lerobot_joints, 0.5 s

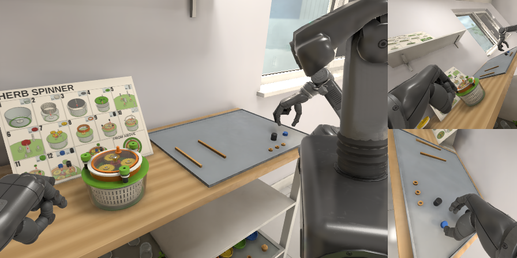R joints 126 127 -76 83 100 -100 -49, 139 -684 68, 1 1 -100, 99 16 1, 42, tips 15 18 124, 23 75 125, 6 75 125, -10 40 66, -21 40 59. L joints 120 65 -108 100 5 46 91, 497 147 182, 15 -75 -64, -12 63 -76, 0, tips 21 -44 80, 18 -47 124, 6 -44 74, -10 -40 66, -22 -39 60. Torso joints 176. Base. Camera 182 385 467, 30 -86 -40, -94 -34 2
{"right_j1.pos": 126.2, "right_j2.pos": 127.1, "right_j3.pos": -75.7, "right_j4.pos": 83.0, "right_j5.pos": 100.2, "right_j6.pos": -100.1, "right_j7.pos": -49.2, "right_grip.pos": 44, "right_thumb_x.pos": 15.2, "right_thumb_y.pos": 18.3, "right_thumb_z.pos": 124.0, "right_index_x.pos": 23.4, "right_index_y.pos": 74.9, "right_index_z.pos": 125.2, "right_middle_x.pos": 5.9, "right_middle_y.pos": 75.4, "right_middle_z.pos": 125.4, "right_ring_x.pos": -9.8, "right_ring_y.pos": 40.5, "right_ring_z.pos": 66.3, "right_little_x.pos": -21.4, "right_little_y.pos": 39.5, "right_little_z.pos": 59.4, "left_j1.pos": 119.7, "left_j2.pos": 65.1, "left_j3.pos": -108.2, "left_j4.pos": 99.7, "left_j5.pos": 5.2, "left_j6.pos": 46.0, "left_j7.pos": 90.6, "left_grip.pos": 0, "left_thumb_x.pos": 20.8, "left_thumb_y.pos": -43.9, "left_thumb_z.pos": 80.3, "left_index_x.pos": 17.7, "left_index_y.pos": -47.1, "left_index_z.pos": 124.3, "left_middle_x.pos": 6.3, "left_middle_y.pos": -43.7, "left_middle_z.pos": 74.3, "left_ring_x.pos": -10.1, "left_ring_y.pos": -39.9, "left_ring_z.pos": 66.4, "left_little_x.pos": -22.4, "left_little_y.pos": -39.0, "left_little_z.pos": 59.6, "t1.pos": 176.0, "forward.pos": 0.0, "left.pos": 0.0, "turn_left.pos": 0.0}

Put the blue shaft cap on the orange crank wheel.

{"right_j1.pos": 124.3, "right_j2.pos": 127.6, "right_j3.pos": -78.5, "right_j4.pos": 78.5, "right_j5.pos": 101.2, "right_j6.pos": -97.3, "right_j7.pos": -55.9, "right_grip.pos": 44, "right_thumb_x.pos": 15.4, "right_thumb_y.pos": 18.4, "right_thumb_z.pos": 124.0, "right_index_x.pos": 23.4, "right_index_y.pos": 74.8, "right_index_z.pos": 125.2, "right_middle_x.pos": 5.9, "right_middle_y.pos": 75.4, "right_middle_z.pos": 125.4, "right_ring_x.pos": -9.8, "right_ring_y.pos": 40.5, "right_ring_z.pos": 66.3, "right_little_x.pos": -21.2, "right_little_y.pos": 39.5, "right_little_z.pos": 59.5, "left_j1.pos": 119.9, "left_j2.pos": 65.1, "left_j3.pos": -108.2, "left_j4.pos": 99.8, "left_j5.pos": 5.2, "left_j6.pos": 46.0, "left_j7.pos": 90.8, "left_grip.pos": 0, "left_thumb_x.pos": 20.7, "left_thumb_y.pos": -44.1, "left_thumb_z.pos": 80.3, "left_index_x.pos": 17.5, "left_index_y.pos": -48.0, "left_index_z.pos": 124.9, "left_middle_x.pos": 6.2, "left_middle_y.pos": -43.5, "left_middle_z.pos": 74.4, "left_ring_x.pos": -9.9, "left_ring_y.pos": -40.6, "left_ring_z.pos": 66.8, "left_little_x.pos": -22.3, "left_little_y.pos": -39.0, "left_little_z.pos": 59.5, "t1.pos": 175.2, "forward.pos": 0.1, "left.pos": 0.0, "turn_left.pos": 0.0}
